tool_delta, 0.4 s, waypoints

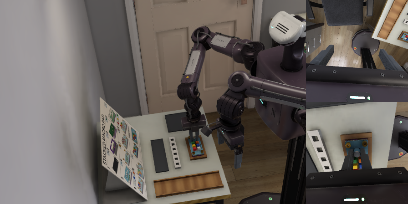R 61 1485 1466, -1 100 0, 99 1 12, 16. L 156 1089 991, 0 100 0, -33 0 94, 110. Base. Camera 1532, -6 65 76, 100 9 0

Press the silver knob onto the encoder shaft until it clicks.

R499501518499499500484 L501500500500500500500 B500500500
